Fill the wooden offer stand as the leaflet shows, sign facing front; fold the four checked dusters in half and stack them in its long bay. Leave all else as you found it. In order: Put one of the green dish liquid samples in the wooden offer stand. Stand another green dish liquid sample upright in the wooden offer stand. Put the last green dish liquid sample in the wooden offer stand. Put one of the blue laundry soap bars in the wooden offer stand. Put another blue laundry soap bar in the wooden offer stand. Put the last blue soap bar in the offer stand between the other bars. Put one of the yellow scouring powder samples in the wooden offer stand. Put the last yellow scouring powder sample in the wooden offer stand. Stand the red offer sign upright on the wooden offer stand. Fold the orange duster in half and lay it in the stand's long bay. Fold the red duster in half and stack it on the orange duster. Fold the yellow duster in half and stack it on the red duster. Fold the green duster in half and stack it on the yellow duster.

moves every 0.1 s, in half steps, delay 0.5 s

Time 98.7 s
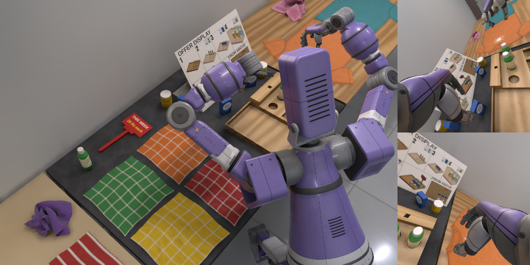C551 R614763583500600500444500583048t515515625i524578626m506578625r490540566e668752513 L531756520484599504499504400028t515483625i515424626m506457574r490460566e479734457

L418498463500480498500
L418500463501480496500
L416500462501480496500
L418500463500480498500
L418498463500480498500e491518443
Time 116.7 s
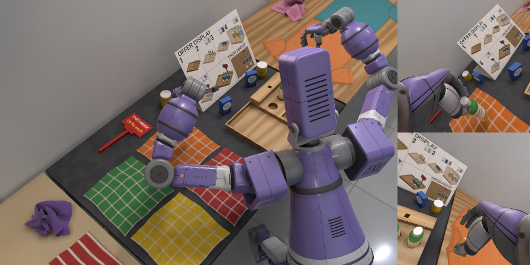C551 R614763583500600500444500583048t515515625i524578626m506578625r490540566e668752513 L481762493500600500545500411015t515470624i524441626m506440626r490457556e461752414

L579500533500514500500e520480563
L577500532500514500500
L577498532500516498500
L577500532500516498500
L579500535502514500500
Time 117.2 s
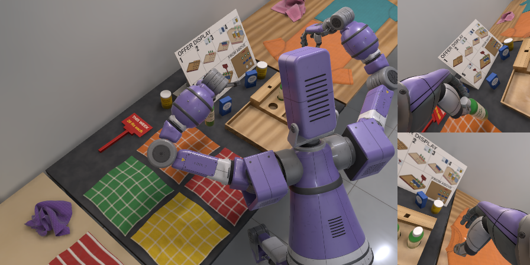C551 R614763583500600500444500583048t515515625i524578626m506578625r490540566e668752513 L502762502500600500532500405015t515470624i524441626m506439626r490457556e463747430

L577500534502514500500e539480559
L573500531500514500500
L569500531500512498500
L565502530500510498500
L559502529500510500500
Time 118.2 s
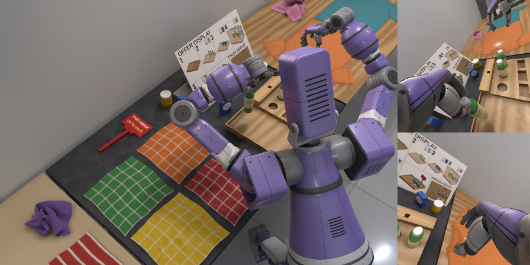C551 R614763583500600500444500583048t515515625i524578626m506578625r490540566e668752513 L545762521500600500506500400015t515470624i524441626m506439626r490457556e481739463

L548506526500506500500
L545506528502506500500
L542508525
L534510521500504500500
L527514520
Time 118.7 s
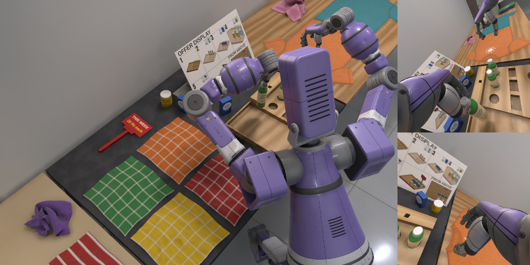C551 R614763583500600500444500583048t515515625i524578626m506578625r490540566e668752513 L557763528500600500500500400015t515470624i524441626m506439626r490457556e492737473

L519518516
L516520513
L510518510
L507518506i498507497m500509496
L504518503
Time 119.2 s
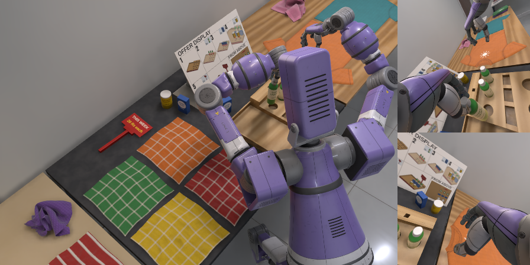C551 R614763583500600500444500583048t515515625i524578626m506578625r490540566e668752513 L570766536499600500495500400015t515470624i524441626m506439626r490457556e502738480

L502518502
L500514500
L500510500
L500506500
hold
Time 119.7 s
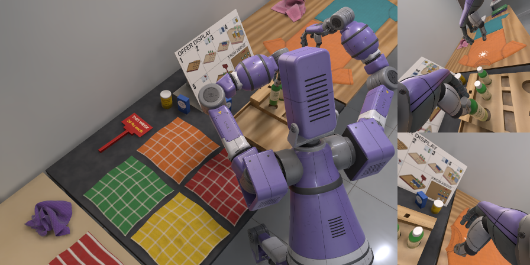C551 R614763583500600500444500583048t515515625i524578626m506578625r490540566e668752513 L573771538500600500495500400015t515470624i523441625m506440626r490457556e505740483

hold
hold
L500500500
L500502500
L500506502
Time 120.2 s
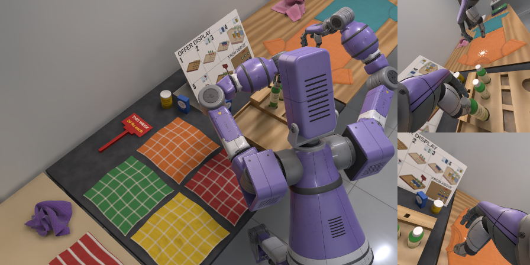C551 R614763583500600500444500583048t515515625i524578626m506578625r490540566e668752513 L573774539500600500495500400015t515470624i523441625m506440626r490457556e505742483

L500508502
L500510502e495498497
L500512502
L500512502
L500514500
L500512500
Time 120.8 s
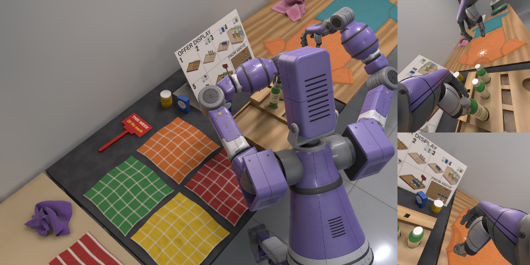C551 R614763583500600500444500583048t515515625i524578626m506578625r490540566e668752513 L573775539500600500495500400015t515470624i523441625m506440626r490457556e504743483

L500514500
L500514500
L500514500
L500512500
L500508500
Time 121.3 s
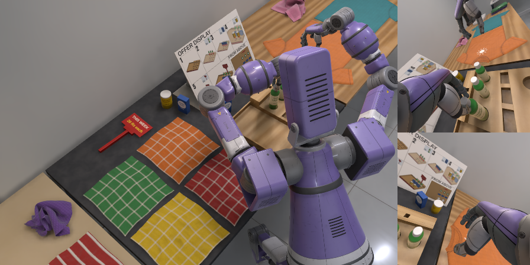C551 R614763583500600500444500583048t515515625i524578626m506578625r490540566e668751513 L573779539500600500495500400015t515470624i523441625m506440626r490457556e504744483

L500504500
L500504500
hold
L500502500
hold
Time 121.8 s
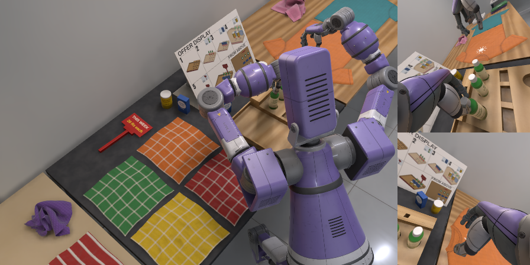C551 R614763583500600500444500583048t515515625i524578626m506578625r490540566e668751513 L573782539500600500495500400015t515470624i523441625m506440626r490457556e503746484

hold
Lt500493498i500503499m500504498
Lt500499500i500501500m500501500
Lt500501500i500499500m500499500
Lt500501500i500498500m500498500
Lt500502500i500497500m500497500
L500502500t500502500i500497500m500497500
Lt500507500i500491500m500491500r500501504
Lt500510500i500488500m500488500r500503506
Lt500507500i500489500r500502508
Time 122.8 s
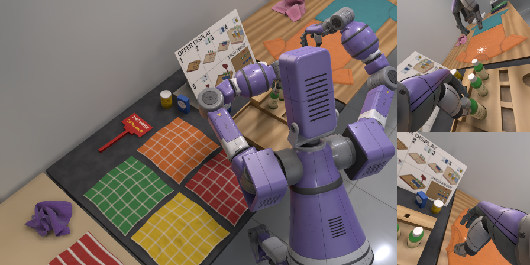C551 R614763583500600500444500583048t515515625i524578626m506578625r490540566e668751513 L573783539500600500495500400017t515472625i523440625m506439626r490457556e503746484

hold
Lr500500504
hold
Lr500500502
hold
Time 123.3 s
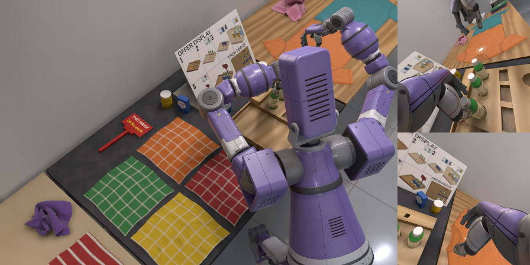C551 R614763583500600500444500583048t515515625i524578626m506578625r490540566e668751513 L573783539500600500495500400033t515479625i523431625m506430625r490459559e503746484

hold
L500496500t500505500i500495500m501495500
L500492500t500510500i500489500m501489500
L500486498t500512500i500488500m500488500
L500480498
L500474498
L500470498
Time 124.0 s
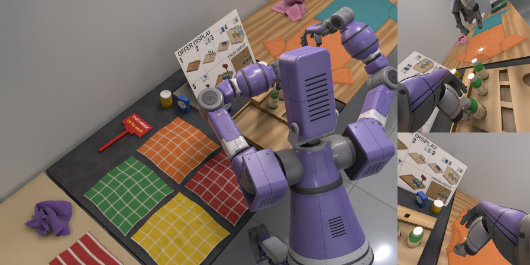C551 R614763583500600500444500583048t515515625i524578626m506578625r490540566e668751513 L573783539500600500495500400042t515482625i523425625m506425625r490460566e503746484

L499466496
L495466495
L487470493500498500500
L478476489500494500500
L466480485500492500500e473486480
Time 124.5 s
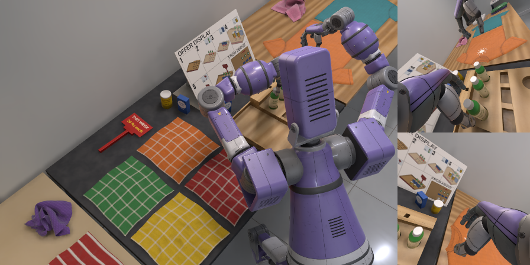C551 R614763583500600500444500583048t515515625i524578626m506578625r490540566e668751513 L573779539500600500495500400067t515494625i524412625m506412626r490460566e504744483

L459484483500492500500e468488477
L451488480500490500500e463494474
L444490476500488500500
L442492476500488500500
L441492478500488500500
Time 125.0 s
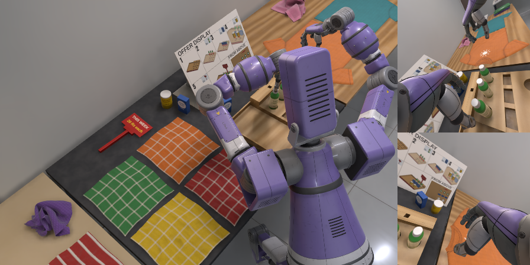C551 R614763583500600500444500583048t515515625i524578626m506578625r490540566e668751513 L570770537500600500497500400068t515495625i524412625m506412626r490460566e503740482

L441494480498486500500
L439496479498484500500
L440498484500482502500e466498466
L437498489500480502500e470496467
L436500493500480500500
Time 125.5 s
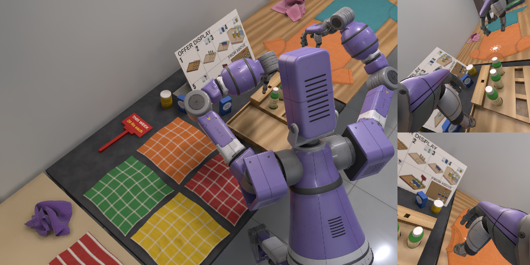C551 R614763583500600500444500583048t515515625i524578626m506578625r490540566e668752513 L555767531500600501508501400068t515495625i524412625m506412626r490460566e492739474

L432502494500476500500
L431504496500474500500
L431504496498476500500
L433502496498476500500
L433502498500476502500
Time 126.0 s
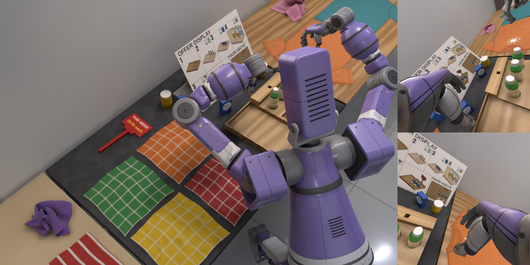C551 R614763583500600500444500583048t515515625i524578626m506578625r490540566e668752513 L540766526500600500522500402068t515495625i524412625m506412626r490460566e483739465

L433502498500476502500e483502474
L433504496500476500500e483500472
L431502496500476500500
L433502496500476502500
L435504499500476502500
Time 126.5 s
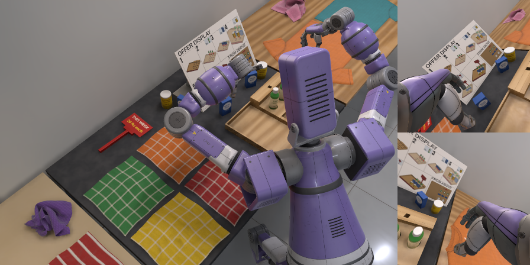C551 R614763583500600500444500583048t515515625i524578626m506578625r490540566e668752513 L520767525501600500546500411068t515495625i524412625m506412626r490460566e476742458

L436506501500476500500
L442508504500480500500
L449508510502482502500
L456510517502484502500
L463514523500488500500
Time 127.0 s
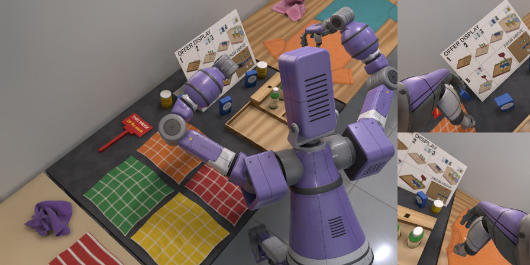C551 R614763583500600500444500583048t515515625i524578626m506578625r490540566e668752513 L501767524500600500565500424068t515495625i524412625m506412626r490460566e471743451

L470516526500492500500e504502509
L472518529500492500500e506500511
L474516529500492500500
L475518530500492500500
L478520526502494502500
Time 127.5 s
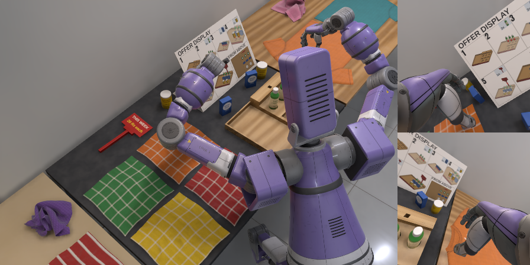C551 R614763583500600500444500583048t515515625i524578626m506578625r490540566e668752513 L487770527500600500577500436068t515495625i524412625m506412626r490460566e470745449

L479518522502496502500
L482518519
L486520518500498500500
L489520514
L489520512
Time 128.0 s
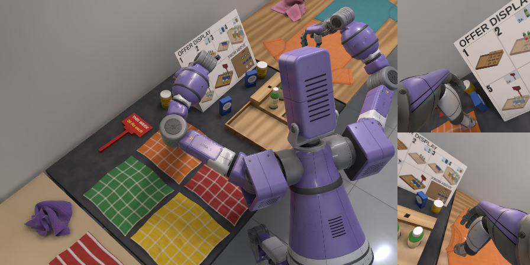C551 R614763583500600500444500583048t515515625i524578626m506578625r490540566e668752513 L480774534501600499581499442068t515495625i524412625m506412626r490460566e472746453

L490516508
L493514507
L495508505
L497506504
hold
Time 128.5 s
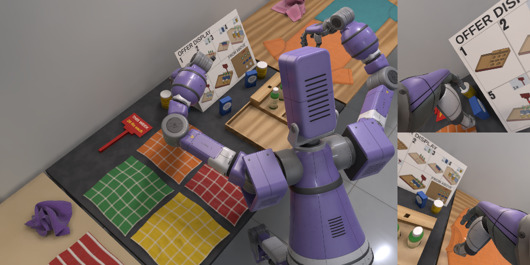C551 R614763583500600500444500583048t515515625i524578626m506578625r490540566e668752513 L475780539500600499583500444068t515495625i524412625m506412626r490460566e473749455

hold
hold
L500502502
L500504502
L500510500
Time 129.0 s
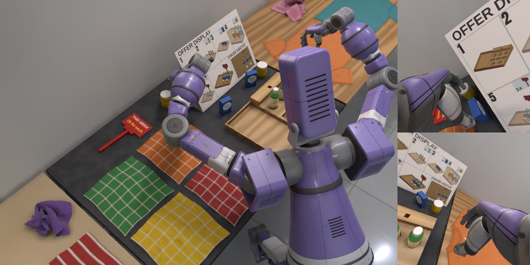C551 R614763583500600500444500583048t515515625i524578626m506578625r490540566e668752513 L473783541500600500583500444068t515495625i524412625m506412626r490460566e473750456

L500514500
L500518500
L500520500
L500522500
L500522500e497504495
L500520500e498500498
L498518502
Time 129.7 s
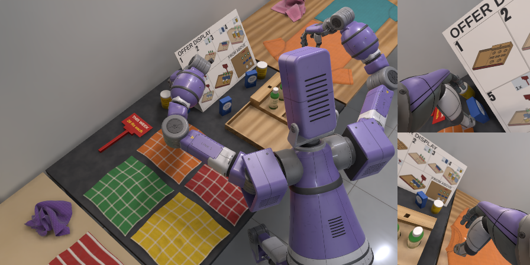C551 R614763583500600500444500583048t515515625i524578626m506578625r490540566e668752513 L473784541500600500583500444068t515495625i524412625m506412626r490460566e473751456

L500518502
L500516500
L500514500
L500514500
L500514500
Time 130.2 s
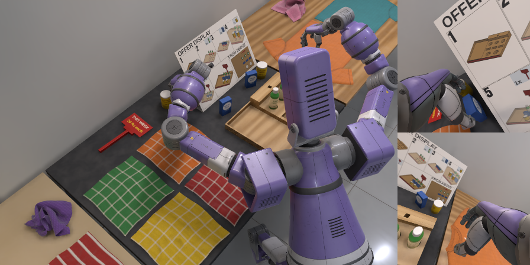C551 R614763583500600500444500583048t515515625i524578626m506578625r490540566e668752513 L473790541500600500583500444068t515495625i524412625m506412626r490460566e472753455

L500512500
L500508500
L500504500
hold
hold
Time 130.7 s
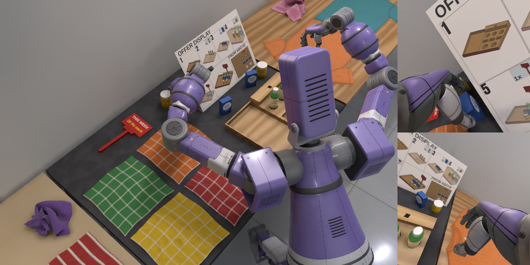C551 R614763583500600500444500583048t515515625i524578626m506578625r490540566e668752513 L473795541500600500583500444068t515495625i524412625m506412626r490460566e472755455

Lt500499500i500504500m500503500
Lt500496500i500506500m500505500
hold
Li500506500m500505500
Lt500497500i500505500m500505500
Lt500497500i500505500m500505500
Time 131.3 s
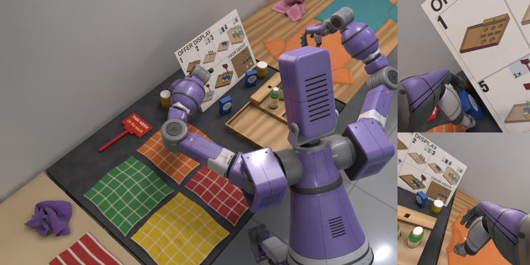C551 R614763583500600500444500583048t515515625i524578626m506578625r490540566e668752513 L473797541500600500583500444068t515495625i524412625m506412626r490460566e472756455

Lt500497500i500505500m500505500
Lt500496500i500505500m500505500
Lt500496500i500499500m500505500
Lt500496500i500498500m500506500
Lt500498499i500501500m500501499
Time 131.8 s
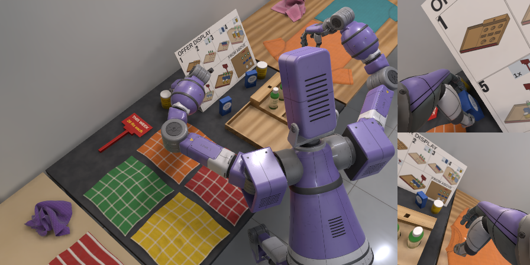C551 R614763583500600500444500583048t515515625i524578626m506578625r490540566e668752513 L473797541500600500583500444055t515490625i523421625m506420626r490460566e472756455

Lt500494499i500505499m500503498r500500499
Lt501489499i500507500m500505498r500500497
Lt501488499i500506499m500506498
Lt501488499m500507499r500500497
Li499507499r500500497
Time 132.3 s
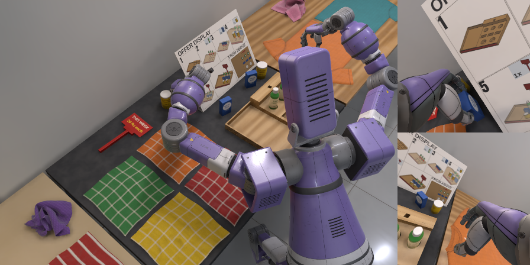C551 R614763583500600500444500583048t515515625i524578626m506578625r490540566e668752513 L473797541500600500583500444048t515487625i524423625m506425626r490460566e472756455

hold
Lr500500497
hold
Li500506499r500499497
L500498500
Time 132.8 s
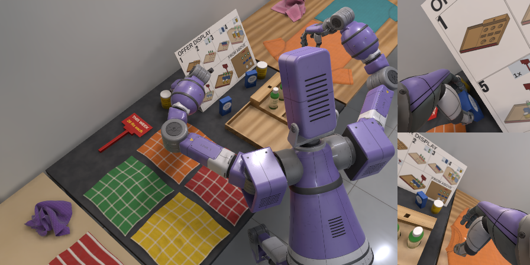C551 R614763583500600500444500583048t515515625i524578626m506578625r490540566e668752513 L473797541500600500583500444046t515486624i524425625m506425625r490460563e472756455

L500494498
L500488498r500499498
L500482498
L499478496
L499474494
L499472494
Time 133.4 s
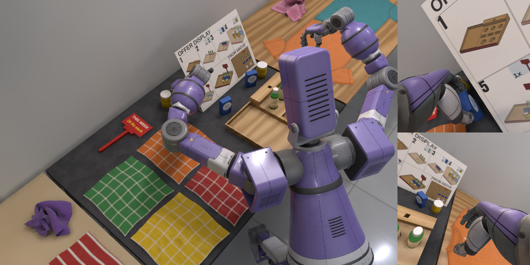C551 R614763583500600500444500583048t515515625i524578626m506578625r490540566e668752513 L473796541500600500583500444046t515486624i524426625m506426625r490459558e472756455

L501472496
L501472494
L504470493
L507472485500504500500
L511474478500506500500
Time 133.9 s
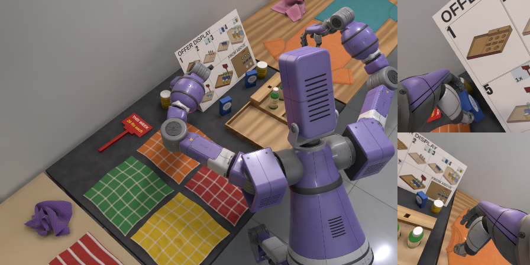C551 R614763583500600500444500583048t515515625i524578626m506578625r490540566e668752513 L473792540500600500583500444046t515486624i524426625m506426625r490458556e471754455

L516476471500508500500e487488475
L524478464500512500500e488490471
L527480459500514500500e486494469
L529480457498514500500e486492467
L532478455498514498500
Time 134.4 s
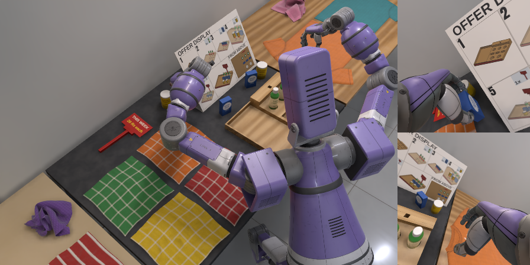C551 R614763583500600500444500583048t515515625i524578626m506578625r490540566e668752513 L474783538500600500582500442046t515486624i524426625m506426625r490458556e471752453

L532480455500514498500
L531484457500516500500
L535484460498518500500
L540486465498520500500
L545488469500522500500
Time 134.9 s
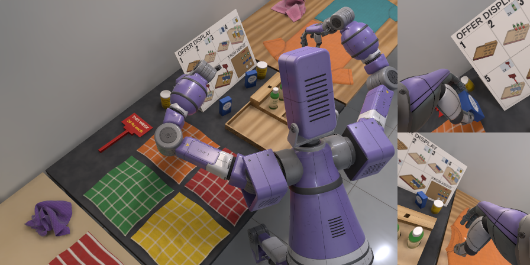C551 R614763583500600500444500583048t515515625i524578626m506578625r490540566e668752513 L481778527499600500575500433046t515486624i524426625m506426625r490458556e468749445

L550492476500526500500
L557496479498530500500
L559498482498530498500
L559498484498530498500e500492498
L559498484500532500500
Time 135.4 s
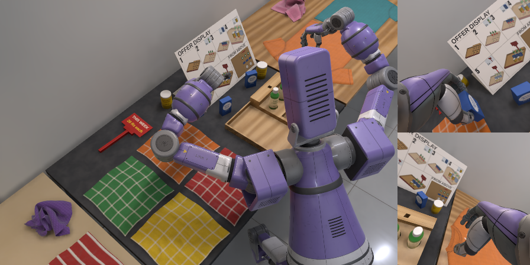C551 R614763583500600500444500583048t515515625i524578626m506578625r490540566e668752513 L491773516499600500562501422046t515486624i524426625m506426625r490458556e465749438

L561498482500532500500
L561498484500532498500
L559498484500530498500
L561498484498530500500
L561498484498532500500
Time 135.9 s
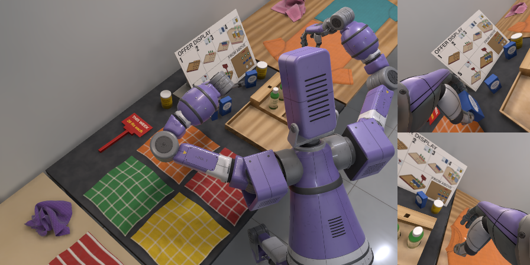C551 R614763583500600500444500583048t515515625i524578626m506578625r490540566e668752513 L507773511500600500538500408046t515486624i524426625m506426625r490458556e465748437

L561498484500532500500
L559498484500532498500e507490514
L559498484500532498500
L561498482500532500500
L560498486498530500500
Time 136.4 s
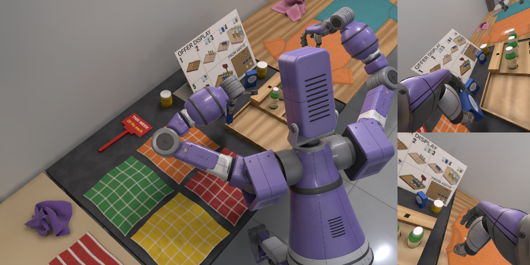C551 R614763583500600500444500583048t515515625i524578626m506578625r490540566e668752513 L521772506500600500513500401046t515486624i524426625m506426625r490458556e466747440

L557500489498528500500
L557500493500526498500
L555500499500524498500
L551500511500522500500
L547502518500518500500
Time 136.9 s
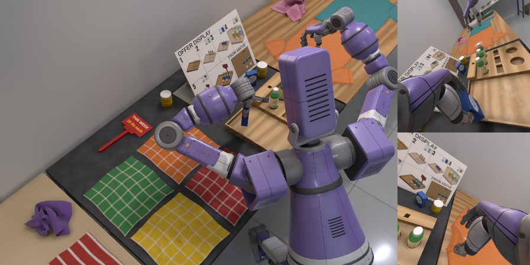C551 R614763583500600500444500583048t515515625i524578626m506578625r490540566e668752513 L540772502499600500479500402046t515486624i524426625m506426625r490458556e468745445

L544504525500514500500e529494539
L543502529500512500500e527492536
L543500529500512498500
L545504530500512498500
L545504530500512500500
